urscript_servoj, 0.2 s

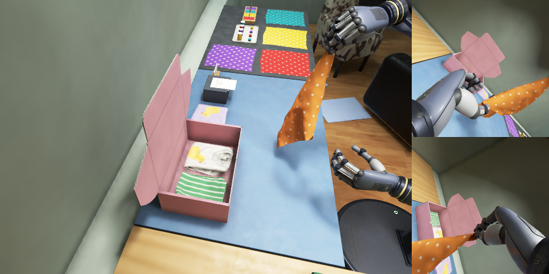R joints 103 36 -70 107 53 -64 26, 605 -47 1242, 66 1 -75, 56 67 50, 0, tips 15 43 124, 22 49 125, 8 51 127, -13 47 121, -28 50 110. L joints 48 64 -75 133 146 46 7, 512 118 1024, 51 -86 0, -86 -51 0, 44, tips 15 -17 124, 21 -76 125, 4 -76 125, -12 -77 122, -27 -79 109. Torso joints 652. Base. Camera 812 648 1588, 14 -66 -73, -98 -19 -1
servoj([1.7923, 0.6211, -1.2292, 1.8614, 0.9250, -1.1145, 0.4604]) # right
rq_move(255) # right
set_thumb([0.015, 0.043, 0.124]) # right
set_index([0.022, 0.049, 0.125]) # right
set_middle([0.008, 0.051, 0.127]) # right
set_ring([-0.013, 0.047, 0.121]) # right
set_little([-0.028, 0.050, 0.110]) # right
servoj([0.8294, 1.1178, -1.3120, 2.3276, 2.5447, 0.7990, 0.1167]) # left
rq_move(139) # left
set_thumb([0.015, -0.017, 0.124]) # left
set_index([0.021, -0.076, 0.125]) # left
set_middle([0.004, -0.076, 0.125]) # left
set_ring([-0.012, -0.077, 0.122]) # left
set_little([-0.027, -0.079, 0.109]) # left
set_torso([0.652])
set_base([0.000, 0.000, 0.0000])

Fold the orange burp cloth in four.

servoj([1.8208, 0.5544, -1.2671, 1.8471, 0.8112, -1.2428, 0.5952]) # right
set_thumb([0.020, 0.080, 0.101]) # right
set_index([0.018, 0.027, 0.114]) # right
set_middle([0.005, 0.038, 0.119]) # right
set_little([-0.028, 0.049, 0.110]) # right
servoj([0.7889, 1.0296, -1.3258, 2.3726, 2.5219, 1.0078, 0.0508]) # left
rq_move(138) # left
set_base([0.000, 0.000, -0.0001])
